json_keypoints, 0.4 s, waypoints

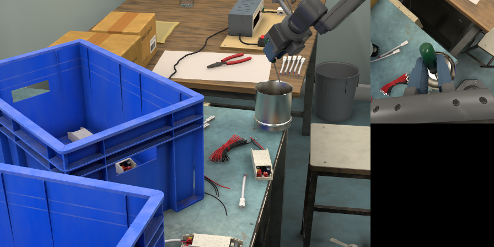R 540 -37 204, 50 -42 -76, -64 -77 0, 17. Camera 343 1440 767, 25 -85 -46, -96 -27 -2
{"arm": {"points": [480.1, 13.4, 295.4, 552.2, -22.2, 204.4, 528.2, -50.9, 204.3]}}

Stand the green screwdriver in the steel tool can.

{"arm": {"points": [479.3, 13.7, 218.0, 545.8, -28.6, 126.9, 533.0, -44.0, 126.9]}}
